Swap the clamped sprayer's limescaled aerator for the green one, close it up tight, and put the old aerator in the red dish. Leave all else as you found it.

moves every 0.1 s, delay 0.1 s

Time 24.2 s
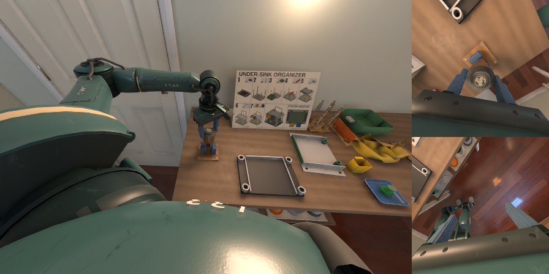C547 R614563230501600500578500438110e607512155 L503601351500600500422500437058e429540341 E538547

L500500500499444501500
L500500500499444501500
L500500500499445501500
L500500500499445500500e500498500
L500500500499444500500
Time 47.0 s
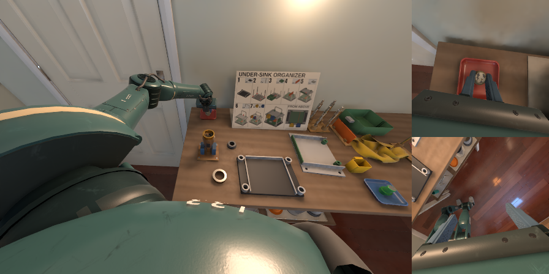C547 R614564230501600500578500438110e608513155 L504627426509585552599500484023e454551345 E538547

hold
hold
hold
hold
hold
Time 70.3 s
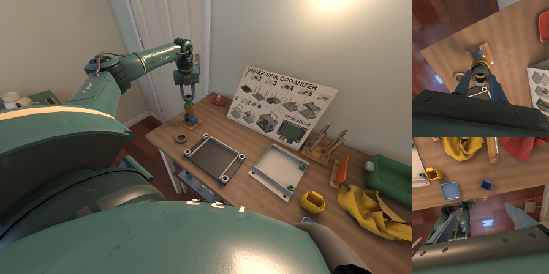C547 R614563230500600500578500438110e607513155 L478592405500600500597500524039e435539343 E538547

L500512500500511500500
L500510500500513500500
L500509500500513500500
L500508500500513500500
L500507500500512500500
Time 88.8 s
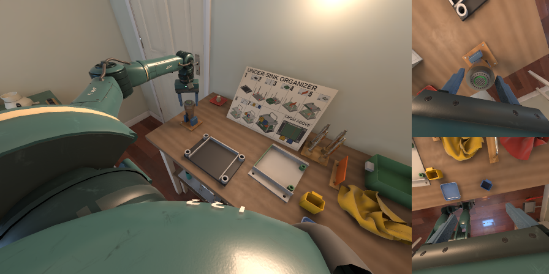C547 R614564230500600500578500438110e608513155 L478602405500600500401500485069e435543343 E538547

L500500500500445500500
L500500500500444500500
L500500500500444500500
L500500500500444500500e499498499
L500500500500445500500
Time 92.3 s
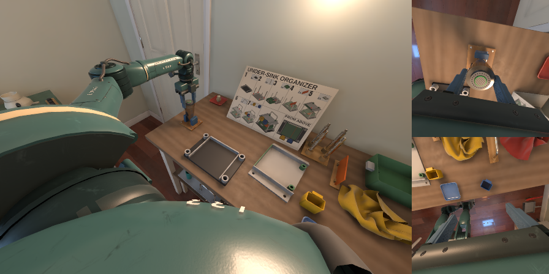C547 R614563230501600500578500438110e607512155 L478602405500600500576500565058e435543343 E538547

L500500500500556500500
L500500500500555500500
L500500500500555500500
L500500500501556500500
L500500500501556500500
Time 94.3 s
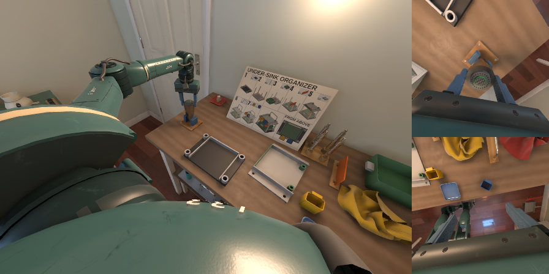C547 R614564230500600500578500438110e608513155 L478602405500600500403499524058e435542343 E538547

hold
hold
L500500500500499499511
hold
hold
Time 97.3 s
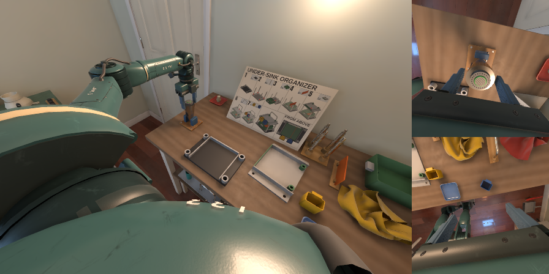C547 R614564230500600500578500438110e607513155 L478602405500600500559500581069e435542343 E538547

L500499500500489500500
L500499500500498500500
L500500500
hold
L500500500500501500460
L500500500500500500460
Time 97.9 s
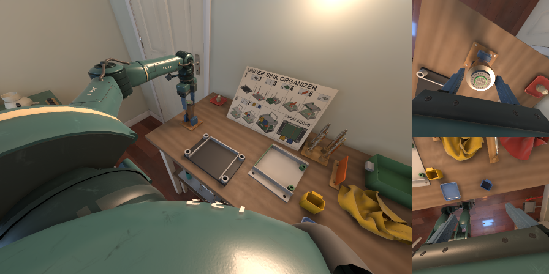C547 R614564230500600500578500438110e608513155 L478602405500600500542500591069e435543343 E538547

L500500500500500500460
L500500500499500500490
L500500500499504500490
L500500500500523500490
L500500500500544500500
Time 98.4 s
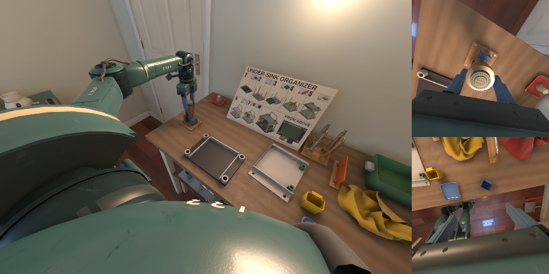C547 R614564230500600500578500438110e608513155 L478602405500600500545500590058e435543343 E538547

L500500500500553500500
L500500500500555500500
L500500500501556500500
L500500500501556500500
L500500500500555500500
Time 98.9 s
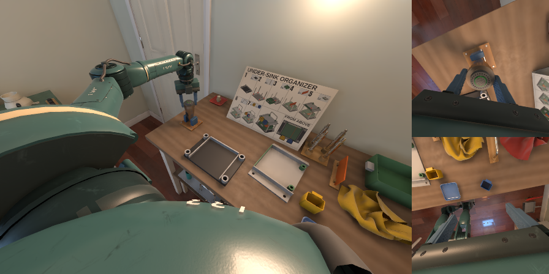C547 R614564230500600500578500438110e607513155 L478602405500600500598500518058e435543343 E538547

L500500500500555500500
L500500500501556500500e499497500
L500500500501556500500
L500500500500555500500
L500500500500555501500
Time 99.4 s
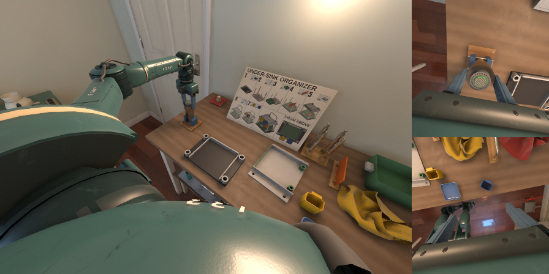C547 R614564230501600500578500438110e608513155 L478603405500600500565500424058e435543343 E538547

L500500500501556500500
L500500500501556500500
L500500500501555500500
L501501500501555500500
L501501500501556500500
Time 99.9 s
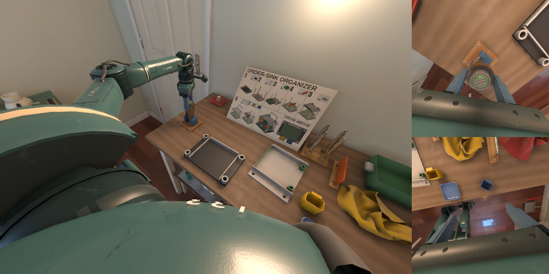C547 R614564230500600500578500438110e608513155 L478603405500600500468500405058e436543343 E538547

L500501500501555500500
L500500500501549500500
L500500500500543500500
L500500500500536499500
L500500500500532499500
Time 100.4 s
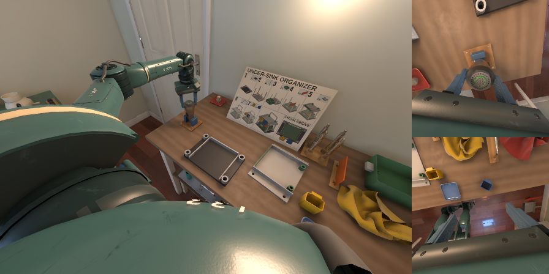C547 R614564230500600500578500438110e608513155 L478603405500600500405500469059e436544343 E538547

L500500500500528500500
L500500500500523500500
L500500500500514500500
Le499495500
hold
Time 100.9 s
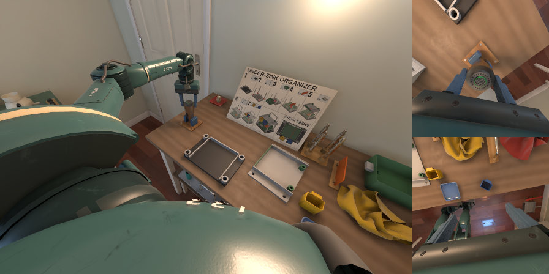C547 R614564230500600500578500438110e608513155 L478603405500600500401500512059e436544343 E538547

hold
hold
L500500500500501500527
hold
hold
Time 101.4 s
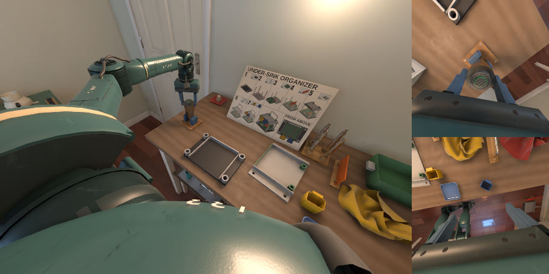C547 R614563230501600500578500438110e607512155 L478602405500600500401500512058e436541343 E538547

hold
hold
hold
L500498500
L500487500
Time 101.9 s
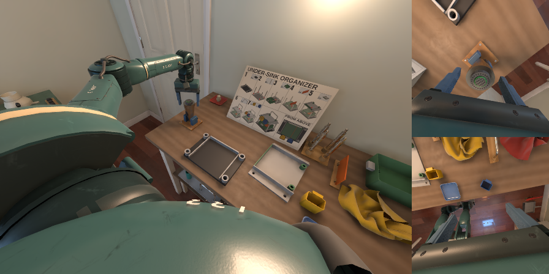C547 R614563230500600500578500438110e607512155 L478602405500600500401500513085e436541343 E538547

L500473499
L501458494
L502450487
L503451475
L503457465
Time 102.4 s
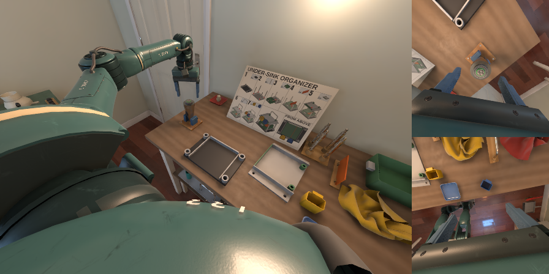C547 R614563230500600500578500438110e607512155 L478585402500600500401500513085e433536342 E538547

L503468466
L502478473
L502489485
L501497495
hold
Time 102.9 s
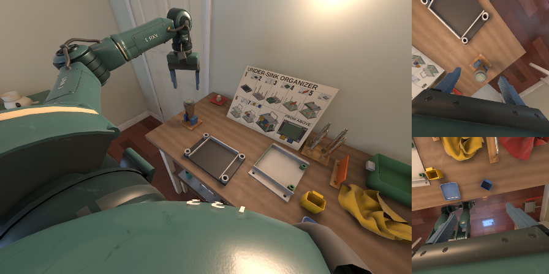C547 R614563230500600500578500438110e607512156 L479569387500600501401500513085e425532339 E538547

hold
hold
hold
hold
hold
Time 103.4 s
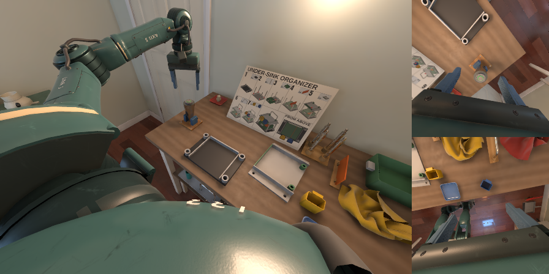C547 R614563230501600500578500438110e607512155 L479570387500600500401500513085e425532339 E538547

hold
hold
hold
hold
hold
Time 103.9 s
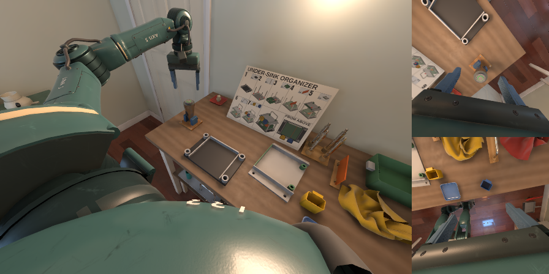C547 R614563230501600500578500438110e607512155 L479570387500600500401500513085e425532339 E538547

done
